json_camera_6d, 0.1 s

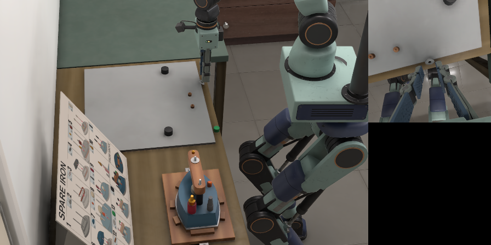R 67 -162 1926, -1 75 66, -13 -66 74, 29. Base. Camera 1988, 1 -75 -66
{"arm": {"position": [0.067, -0.162, 1.926], "rotation": [-0.991, 0.082, -0.105, -0.133, -0.657, 0.742], "gripper": 0.029}, "base": [0.000, 0.000, 0.000]}

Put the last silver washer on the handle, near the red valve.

{"arm": {"position": [0.067, -0.157, 1.933], "rotation": [-0.991, 0.083, -0.105, -0.133, -0.657, 0.742], "gripper": 0.029}, "base": [0.000, 0.000, 0.000]}
